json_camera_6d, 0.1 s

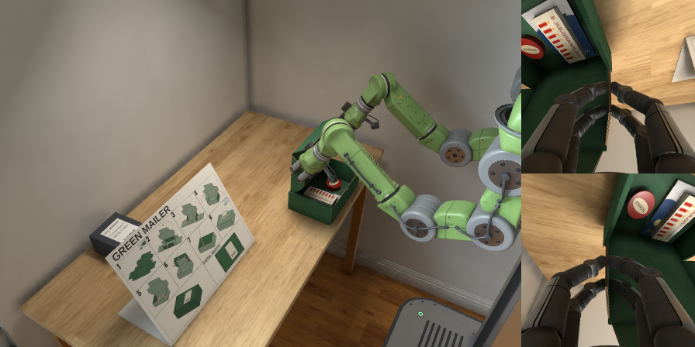R 268 -134 1532, -49 58 65, -25 62 -74, 0, tips 18 -8 146, 18 5 146, -18 5 146, -18 -7 145. L 129 3 1367, -32 41 85, -79 39 -48, 0, tips 18 8 147, 18 -6 146, -18 -8 146, -18 7 146. Base. Camera 1042, -1 -78 -63
{"right": {"position": [0.268, -0.134, 1.532], "rotation": [0.836, 0.526, 0.159, -0.249, 0.621, -0.743], "gripper": 0.000, "thumb": [0.018, -0.008, 0.146], "index": [0.018, 0.005, 0.146], "middle": [-0.018, 0.005, 0.146], "ring": [-0.018, -0.007, 0.145]}, "left": {"position": [0.129, 0.003, 1.367], "rotation": [0.530, 0.824, -0.202, -0.785, 0.386, -0.484], "gripper": 0.000, "thumb": [0.018, 0.008, 0.147], "index": [0.018, -0.006, 0.146], "middle": [-0.018, -0.008, 0.146], "ring": [-0.018, 0.007, 0.146]}, "base": [0.000, 0.000, 0.000]}

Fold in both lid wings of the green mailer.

{"right": {"position": [0.262, -0.126, 1.523], "rotation": [0.761, 0.649, 0.014, -0.469, 0.564, -0.680], "gripper": 0.000, "thumb": [0.018, 0.016, 0.131], "index": [0.018, -0.028, 0.123], "middle": [-0.018, -0.028, 0.122], "ring": [-0.018, 0.025, 0.125]}, "left": {"position": [0.137, -0.002, 1.374], "rotation": [0.674, 0.734, -0.086, -0.619, 0.497, -0.608], "gripper": 0.000, "thumb": [0.019, -0.002, 0.143], "index": [0.018, 0.006, 0.140], "middle": [-0.018, 0.005, 0.141], "ring": [-0.018, -0.005, 0.140]}, "base": [0.000, 0.000, 0.000]}
